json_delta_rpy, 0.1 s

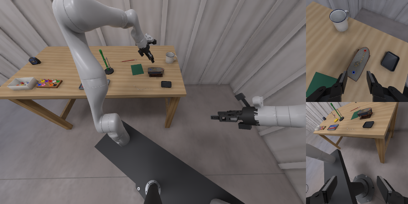R 377 -97 1044, -1 72 -70, 80 -41 -43, 85. L 632 469 1021, 39 -19 -90, -45 -89 -1, 45. Camera 4 39 1496, 48 31 -82, 55 -84 0

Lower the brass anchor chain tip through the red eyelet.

{"right": {"position": {"x": 0.0, "y": 0.1, "z": 0.0}}, "left": {"position": {"x": -3.3, "y": 1.2, "z": 2.9}}}
